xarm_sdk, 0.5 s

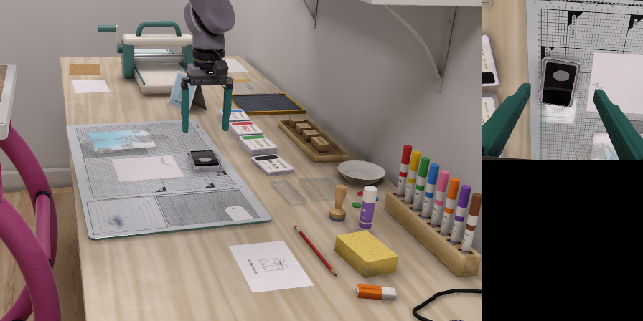R 721 134 868, 0 0 -100, -100 0 0, 80. Camera 404 -1141 1328, 28 88 -38, 96 -28 6
arm.set_servo_cartesian([721.3, 134.1, 868.0, -179.9, 0.0, -90.0])
arm.set_gripper_position(850)

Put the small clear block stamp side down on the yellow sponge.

arm.set_servo_cartesian([724.1, 135.6, 826.5, -180.0, 0.0, -90.0])
